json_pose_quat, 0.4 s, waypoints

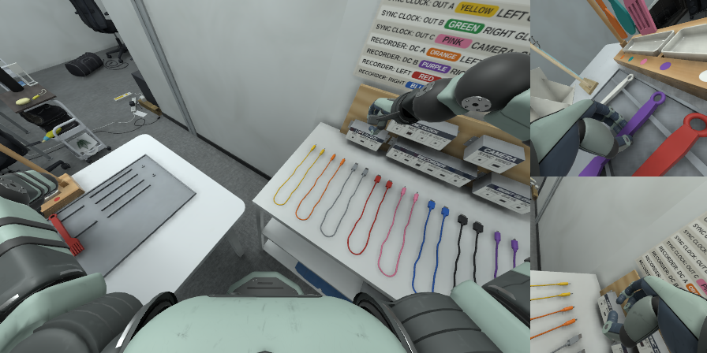R 532 -297 286, 17 -2 -99, 98 -8 17, 7, tips 15 25 90, 15 53 92, 6 36 62, -8 34 56. L 278 728 24, 3 8 -100, 80 -60 -3, 10, tips 13 -29 104, 20 -51 105, 5 -51 105, -8 -34 52. Base. Head 0 55. Camera 126 1 618, 57 0 -82, 0 -100 0
{"right": {"position": [0.532, -0.297, 0.286], "rotation": [0.064, 0.734, 0.674, 0.054], "gripper": 0.007, "thumb": [0.015, 0.025, 0.090], "index": [0.015, 0.053, 0.092], "middle": [0.006, 0.036, 0.062], "ring": [-0.008, 0.034, 0.056]}, "left": {"position": [0.278, 0.728, 0.024], "rotation": [0.031, -0.894, -0.445, -0.031], "gripper": 0.010, "thumb": [0.013, -0.029, 0.104], "index": [0.020, -0.051, 0.105], "middle": [0.005, -0.051, 0.105], "ring": [-0.008, -0.034, 0.052]}, "base": [0.000, 0.000, 0.000], "head": [0.002, 0.960]}

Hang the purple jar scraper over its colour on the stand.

{"right": {"index": [0.015, 0.054, 0.091], "middle": [0.006, 0.037, 0.061], "ring": [-0.008, 0.034, 0.055]}, "left": {"position": [0.278, 0.728, 0.034], "gripper": 0.000, "thumb": [0.014, -0.042, 0.099], "index": [0.019, -0.044, 0.102], "middle": [0.005, -0.044, 0.102], "ring": [-0.008, -0.034, 0.049]}}
